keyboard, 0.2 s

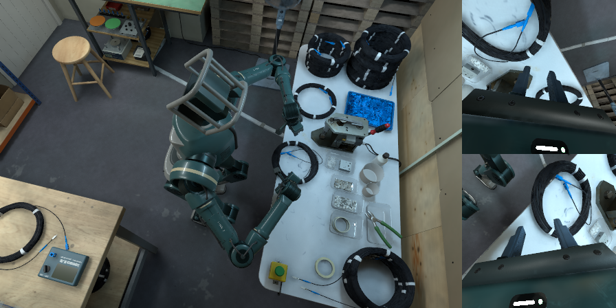R 249 1201 461, 9 83 55, 65 -47 60, 56. L 307 1177 714, 25 96 12, -46 1 89, 33. Base. Camera 2053, 0 90 44, 100 0 0

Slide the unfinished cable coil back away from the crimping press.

R> f9 w32 k1 e5 j16 L> d8 r14 w42 i2 q16 l2
